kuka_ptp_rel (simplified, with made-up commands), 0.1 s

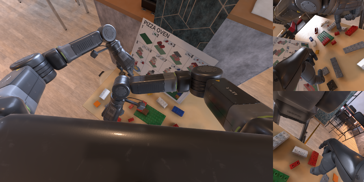R joints 55 3 -99 96 85 -65 -63, 153 114 70, 0 -1 -100, -89 47 -1, 51, tips 15 1 125, 15 92 125, 6 43 74, -10 40 66, -22 39 60. L joints 54 30 -68 79 97 -81 -86, 409 99 108, -1 -1 -100, 58 82 -1, 22, tips 17 -22 107, 17 -72 108, 6 -44 74, -10 -40 66, -22 -39 60. Torso joints 344. Base. Head 5 66. Camera 56 8 691, 39 3 -92, 9 -100 0

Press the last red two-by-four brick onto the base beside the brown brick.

R: PTP_REL {A1 -0.71, A2 -0.96, A3 -0.37, A4 -1.81, A5 -0.13, A6 0.23, A7 -1.29}
R: GRIP(51.6)
L: PTP_REL {A1 -0.30, A2 -0.10, A3 -0.05, A4 -0.81, A5 -0.65, A6 0.90, A7 0.40}
L: GRIP(21.8)
